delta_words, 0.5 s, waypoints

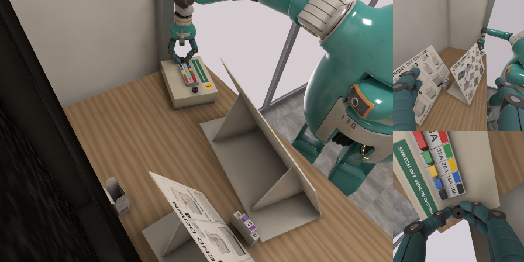R -10 662 870, 0 100 -1, -100 0 -4, 15, tips 0 -19 146, 12 11 146, -12 16 147. L 424 326 158, -71 40 58, 63 0 78, 126, tips 0 75 145, 12 -74 147, -12 -74 147. Base. Camera 739, 5 78 62, 100 -7 0

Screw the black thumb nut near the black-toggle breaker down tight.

R left 2 near 1 cw 37 close 15t500512495i500492497m500490496 L right 0 B500500500
